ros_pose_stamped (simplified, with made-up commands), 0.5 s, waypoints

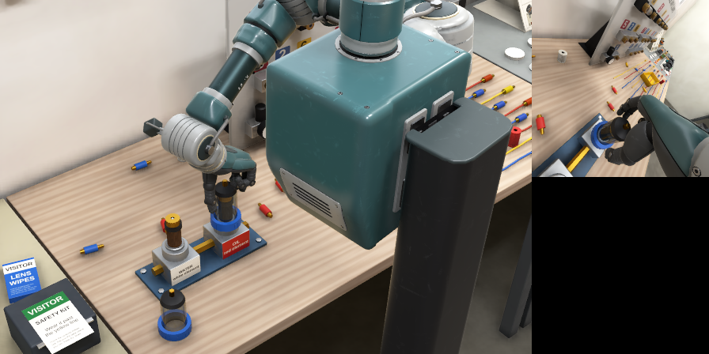R 404 -75 136, -2 0 -100, 17 -99 0, 64, tips 15 7 125, 24 86 126, 6 86 126, -10 40 65, -22 39 59. Base. Camera -480 708 1136, 55 -55 -63, -71 -71 1
pose: {position: {x: 0.4043, y: -0.0754, z: 0.1360}, orientation: {x: 0.996, y: 0.086, z: -0.008, w: 0.001}}
gripper: {position: 0.0638}
thumb: {thumb_x: 0.0154, thumb_y: 0.0074, thumb_z: 0.1246}
index: {index_x: 0.0237, index_y: 0.0861, index_z: 0.1256}
middle: {middle_x: 0.0062, middle_y: 0.0862, middle_z: 0.1258}
ring: {ring_x: -0.0101, ring_y: 0.0400, ring_z: 0.0646}
little: {little_x: -0.0218, little_y: 0.0391, little_z: 0.0594}
base: {forward: 0.0000, left: 0.0000, turn_left: 0.000}

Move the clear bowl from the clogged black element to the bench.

pose: {position: {x: 0.4058, y: -0.0752, z: 0.1354}, orientation: {x: 0.996, y: 0.086, z: -0.007, w: 0.002}}
gripper: {position: 0.0640}
thumb: {thumb_x: 0.0153, thumb_y: 0.0070, thumb_z: 0.1246}
index: {index_x: 0.0237, index_y: 0.0865, index_z: 0.1256}
middle: {middle_x: 0.0061, middle_y: 0.0864, middle_z: 0.1258}
ring: {ring_x: -0.0101, ring_y: 0.0400, ring_z: 0.0663}
little: {little_x: -0.0215, little_y: 0.0392, little_z: 0.0597}
base: {forward: 0.0001, left: 0.0000, turn_left: 0.000}
